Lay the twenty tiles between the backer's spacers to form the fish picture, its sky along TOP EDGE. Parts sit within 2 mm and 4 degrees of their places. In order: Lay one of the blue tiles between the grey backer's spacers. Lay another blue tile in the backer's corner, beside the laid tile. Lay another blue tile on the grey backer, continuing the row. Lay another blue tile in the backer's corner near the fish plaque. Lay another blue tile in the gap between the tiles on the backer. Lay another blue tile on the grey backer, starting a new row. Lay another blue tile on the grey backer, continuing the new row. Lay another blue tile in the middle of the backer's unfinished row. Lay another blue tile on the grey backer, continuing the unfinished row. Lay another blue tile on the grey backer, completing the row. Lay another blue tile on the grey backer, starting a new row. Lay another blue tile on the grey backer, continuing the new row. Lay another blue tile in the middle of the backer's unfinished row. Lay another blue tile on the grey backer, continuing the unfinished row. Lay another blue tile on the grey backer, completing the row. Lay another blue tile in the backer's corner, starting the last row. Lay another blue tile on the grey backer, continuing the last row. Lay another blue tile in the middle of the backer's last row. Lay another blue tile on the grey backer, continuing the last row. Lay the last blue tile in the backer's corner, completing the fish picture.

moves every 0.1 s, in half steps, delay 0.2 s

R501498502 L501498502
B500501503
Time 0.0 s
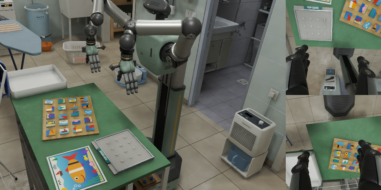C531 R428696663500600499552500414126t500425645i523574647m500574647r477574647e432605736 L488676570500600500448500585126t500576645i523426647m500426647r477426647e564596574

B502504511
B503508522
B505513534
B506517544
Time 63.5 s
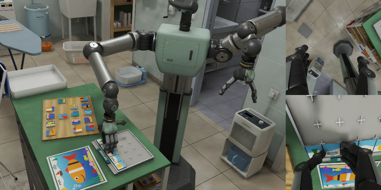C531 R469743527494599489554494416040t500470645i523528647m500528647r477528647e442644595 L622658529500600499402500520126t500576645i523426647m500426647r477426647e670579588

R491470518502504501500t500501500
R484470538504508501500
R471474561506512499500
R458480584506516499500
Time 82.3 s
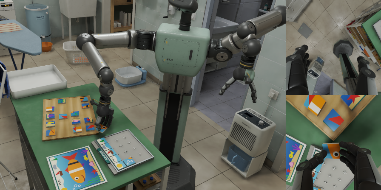C531 R461737554491600497549507587033t500474645i523524646m500524647r477524647e431638612 L621658529500600500402500520126t500576645i523426647m500426647r477426647e670579588

R579502407502532501500e600490393
R578504408502532501500e602496407
R572508416503528500500e606506418
R563510428500524500500e598512434
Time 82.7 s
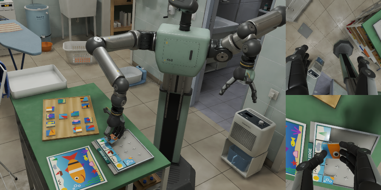C531 R478737533490599502569506573033t500474645i523524646m500524647r477524647e450634588 L622658529500600499402500520126t500576645i523426647m500426647r477426647e670579588

R546510447500518500500e578520454
R532506464500512500500
R516504482498508499500
R506502492
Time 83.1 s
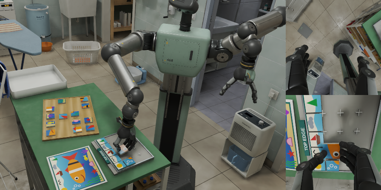C531 R491739518490599505580505560033t500474645i523524646m500524647r477524647e470636573 L622659529500600500402500520126t500576645i523426647m500426647r477426647e670579588

hold
hold
hold
R500498503
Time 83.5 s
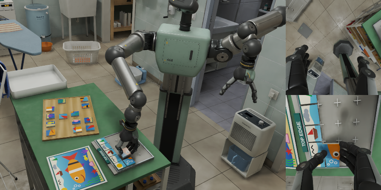C531 R494740514491599506583505556033t500474645i523524646m500524647r477524647e474637571 L622658529500600499402500520126t500576645i523426647m500426647r477426647e670579588

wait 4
R498500503
R496500505
hold
hold
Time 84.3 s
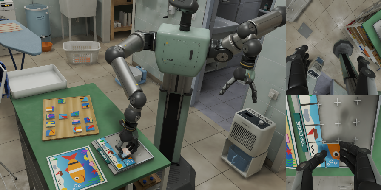C531 R494740514491599505583505556033t500474645i523524646m500524647r477524647e474638571 L622658529500600500402500520126t500576645i523426647m500426647r477426647e670579588

hold
R498506503502500501500
R498514503
R499516502
R500510500
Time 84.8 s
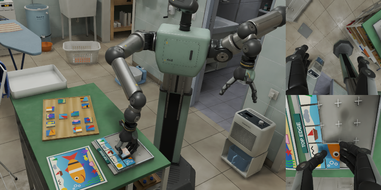C531 R494741514490599506583505556033t500474645i523524646m500524647r477524647e474638571 L622658529500600499402500520126t500576645i523426647m500426647r477426647e670579588

R500506500
R498502499
R498500499
R498500499t500511497i500495499m500494498r500495499
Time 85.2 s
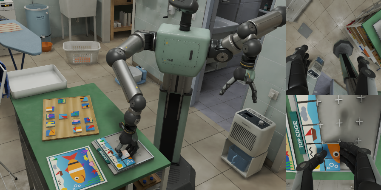C531 R494744514490599506583505556033t500474645i523524646m500524647r477524647e475640571 L622658529500600500402500520126t500576645i523426647m500426647r477426647e670579588

R497498500t500504499i500498499m500498499r500498499
Rt500499500i500501500m500501500r500501500
hold
Rt500498500i500501500m500501500r500501500
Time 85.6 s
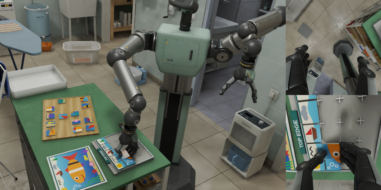C531 R494744513490599506583505556033t500474645i523524646m500524647r477524647e476640570 L622658529500600499402500520126t500576645i523426647m500426647r477426647e670579588

Rt500498500i500501500m500501500r500501500
Rt500497500i500502500m500502500r500502500
hold
Ri500501500m500502500
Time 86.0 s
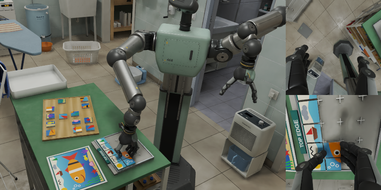C531 R494744513490599506583505556036t500472645i523526646m500526647r477526647e476640570 L622658529500600500402500520126t500576645i523426647m500426647r477426647e670579588

Rm500501500
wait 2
R500488503
R498476506
R485466513499502502500
R468466526497504500500
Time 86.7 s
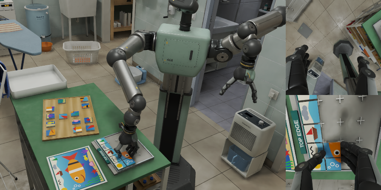C531 R494743513490599506583505556040t500470645i523527647m500528647r477528647e476640570 L622658529500600500402500520126t500576645i523426647m500426647r477426647e670579588

R444472543497506500500
R422480556497508500500
R406488567496510499500
R402496571496510499500
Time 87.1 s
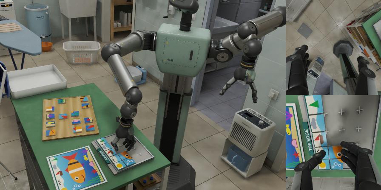C531 R487737518490599505584506553040t500470645i523527647m500528647r477528647e466635575 L622658529500600500402500520126t500576645i523426647m500426647r477426647e670579588

R400498574496510499500e419490576
R403498574494510501500
R404498573494512501500
R401498573496512502500
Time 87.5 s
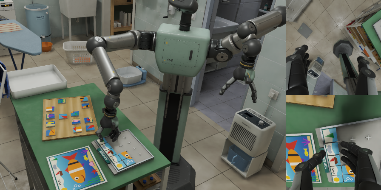C531 R466735532490599502588508547040t500470645i523527647m500528647r477528647e446632592 L622658529500600500402500520126t500576645i523426647m500426647r477426647e670579588

R401502573496510502500
R404508573496510502500
R410516567497510500500e466510577
R423520557497508500500
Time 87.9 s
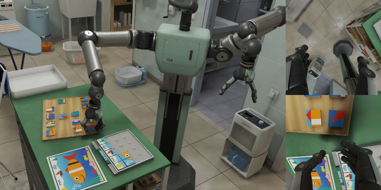C531 R444736548489599499592510539040t500470645i523527647m500528647r477528647e432633612 L622658529500600500402500520126t500576645i523426647m500426647r477426647e670579588

R442520543496506502500
R462514529e489522534
R479510517499502502500e495516516
R490506510e498506506
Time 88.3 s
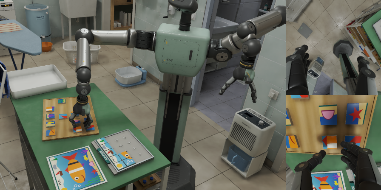C531 R427740560489599497594511533040t500470645i523527647m500528647r477528647e425636628 L621658530500600499402500520126t500576645i523426647m500426647r477426647e670579588

Re501502496
hold
hold
hold
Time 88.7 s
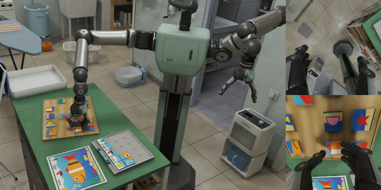C531 R423742562489599496594512532040t500470645i523527647m500528647r477528647e424638631 L621658529500600500402500520126t500576645i523426647m500426647r477426647e670579588

hold
hold
hold
R504498501
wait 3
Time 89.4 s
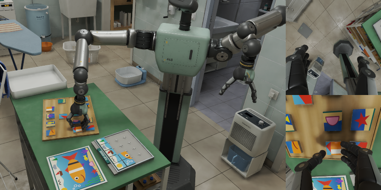C531 R424742562489599496594512532040t500470645i523527647m500528647r477528647e424638631 L621658529500600500402500520126t500576645i523426647m500426647r477426647e670579588

R505508504500502500500
R508518503
R506520502
R502516501
R502510501
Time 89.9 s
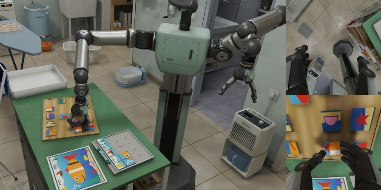C531 R425744562489599497594512531040t500470645i523527647m500528647r477528647e424639630 L621658529500600499402500520126t500576645i523426647m500426647r477426647e670579588

R502506501t500502500i500498500m500498500r500498500
Rt500505500i500495500m500494500r500495500
R502502501r500495500
Rt500505500i500495500m500494500r500495500
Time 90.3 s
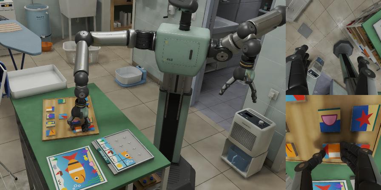C531 R425747562489599497594512531040t500470645i523527647m500528647r477527647e425640629 L621658529500600499402500520126t500576645i523426647m500426647r477426647e670578588

Rt500506500i500501500m500500499r500500499
Rr500501500
Rt500505498i500497499m500496499r500497499
Rt500509497i500492498m500492498r500492498
Rt500513496i500490498m500489498r500490498
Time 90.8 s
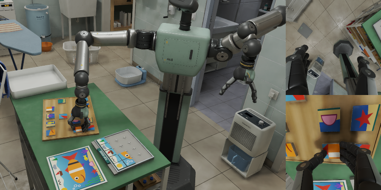C531 R425747562488599496594512531034t500473646i523525647m500525647r477525647e425640629 L622658529500600499402500520126t500576645i523426647m500426647r477426647e670579588

Rm500491498
Ri500492498r500492498
Rt500514495i500493498r500493498
hold
R500498503
R500488503
R503474500
R517460491
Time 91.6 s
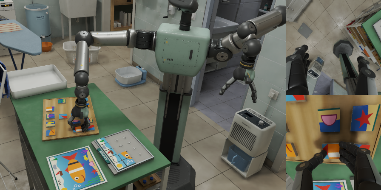C531 R425747562488599496594512531033t500473645i523523646m500523647r477523646e425640629 L622658529500600500402500520126t500576645i523426647m500426647r477426647e670579588

R537452481501496498500
R561458466504492498500
R582472452506490499500
R598486442506488499500e535484411
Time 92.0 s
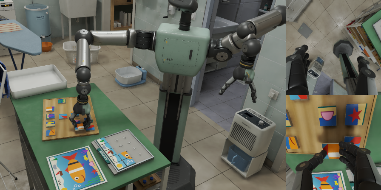C531 R430738559489599497594511533033t500473645i523523646m500523646r477523646e425638629 L621658530500600499402500520126t500576645i523426647m500426647r477426647e670579588

R603496438506488499500e547488400
R606496438506488499500e554492400
R608498439506488499500
R606502440506488499500
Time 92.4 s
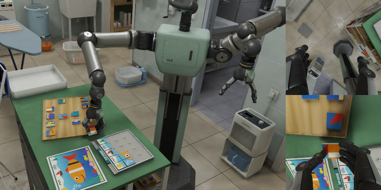C531 R448736548490599500591509541033t500473645i523523646m500523646r477523646e432635611 L622658529500600500402500520126t500576645i523426647m500426647r477426647e670579588

R603504441507488498500e582494407
R598510444506488499500e587492413
R585510449503490500500e579504430
R564510463503492500500e565508449
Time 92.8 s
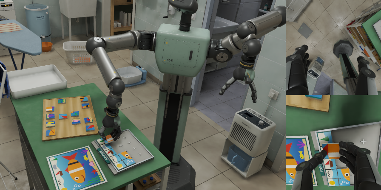C531 R474737533491599505586506550033t500473645i523523646m500523646r477523646e447634590 L622658529500600499402500520126t500576645i523426647m500426647r477426647e670579588

R544506476
R521502489500498500500
R510500497
R502500501
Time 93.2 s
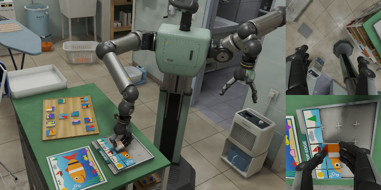C531 R487739525490599506584505555032t500473645i523523646m500523646r477523646e461635579 L622659529500600500402500520126t500576645i523426647m500426647r477426647e670579588

hold
hold
hold
hold
hold
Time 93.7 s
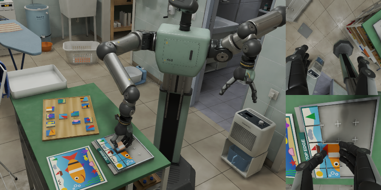C531 R487740525490599506583505555032t500473645i523523646m500523646r477523646e462635578 L622658529500600500402500520126t500576645i523426647m500426647r477426647e670579588

R498500503
hold
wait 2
R502508504498500503500
R504518505496500505500
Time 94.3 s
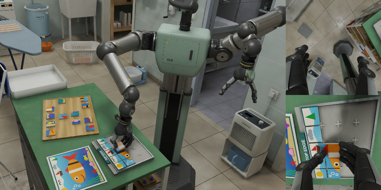C531 R487740525490599506583505555032t500473645i523523646m500523646r477523646e462635578 L622658529500600500402500520126t500576645i523426647m500426647r477426647e670579588

R501518506496500505500
R499512502
R498506499500500500500
R500502497
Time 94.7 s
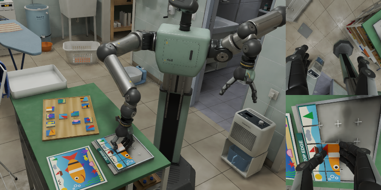C531 R487743525487599504583509555032t500473645i523523646m500523646r477523646e463637577 L622658529500600500402500520126t500576645i523426647m500426647r477426647e670579588

R498500499
R498500499t500511497i500495499m500495499r500495499
Rt500504499i500498500m500498500r500498500
R499498502t500499500i500501500m500501500r500501500
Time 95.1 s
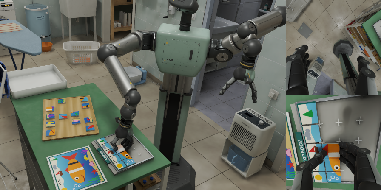C531 R487744524487599504583508555032t500473645i523523646m500523646r477523646e463638577 L622658529500600500402500520126t500576645i523426647m500426647r477426647e670579588

hold
Rt500499500i500501500m500501500r500501500
Rt500498500i500502500m500501500r500501500
Rm500502500r500502500
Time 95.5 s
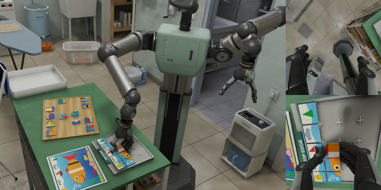C531 R487744524487599504583508555034t500472645i523524647m500524647r477524646e464638577 L622658529500600499402500520126t500576645i523426647m500426647r477426647e670579588

Ri500502500r500503500
Rr500502500
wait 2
R500488503
R498476506500502500500
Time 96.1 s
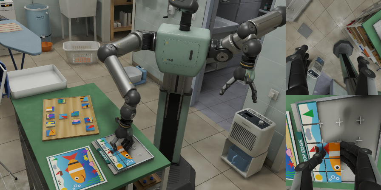C531 R487744524487599504583508555038t500471645i523526647m500526647r477526646e464638577 L622658529500600500402500520126t500576645i523426647m500426647r477426647e670579588

R489466517500512500500i500501500m500502500r500501500
R480466535499526502500
R465472559497548500500e455470536
R451480581497564500500e436476554
